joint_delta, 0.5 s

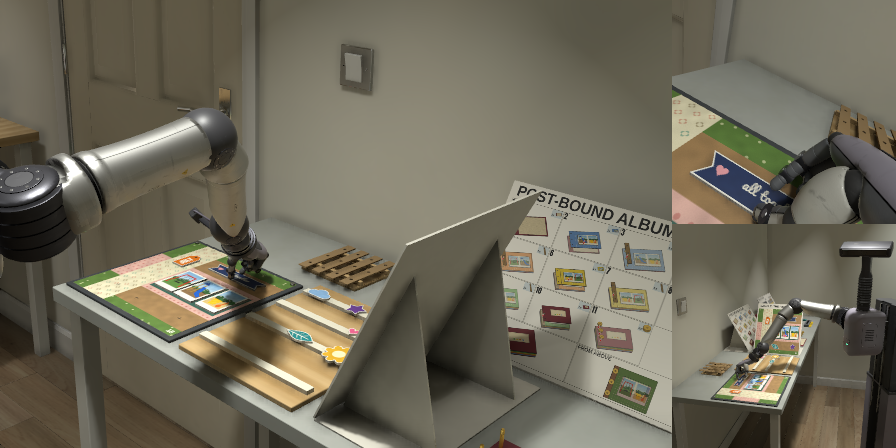R joints 106 24 24 79 24 12 -22, 642 -141 821, 17 42 -89, 93 -37 1, 8, tips 13 23 105, 14 51 105, 6 37 56, -8 35 50. Torso joints 760. Base. Camera -722 -888 1509, 87 35 -35, 38 -92 3

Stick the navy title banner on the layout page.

R500501501504512503487503t499495500i499509500m500500504r500499504 B500500500
